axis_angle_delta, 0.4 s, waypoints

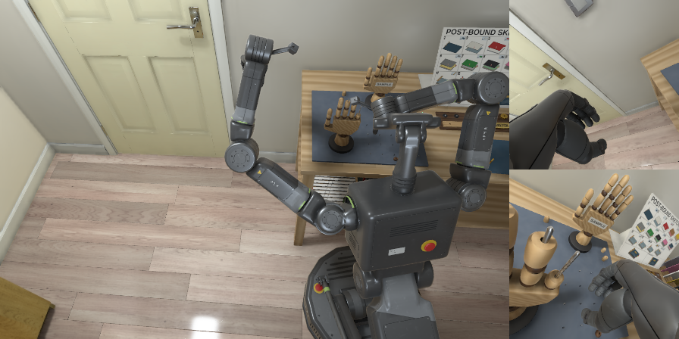R 435 -56 910, 1 -1 -100, 75 -67 2, 29, tips 15 25 125, 21 69 126, 4 69 126, -13 71 122, -28 74 109. L 567 353 1101, 0 0 -100, -100 0 0, 29, tips 15 -25 124, 21 -69 125, 4 -69 125, -12 -70 122, -28 -72 109. Base. Camera -347 490 1917, 56 -6 -83, -16 -99 -4

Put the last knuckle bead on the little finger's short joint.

right position: -7.5 -7.0 -8.7; rotation: 0.03 0.02 -1.00 26.4; thumb: 0.0 0.0 0.0; index: 0.0 0.0 0.0; middle: 0.0 0.0 0.0; ring: 0.0 -0.2 0.0; little: 0.0 -0.1 0.0
left position: 0.0 0.0 0.0; thumb: 0.0 0.0 0.0; index: 0.0 0.0 0.0; middle: 0.0 0.0 0.0; ring: 0.0 0.0 0.0; little: 0.0 0.0 0.0
base: 0.0 0.0 0.0
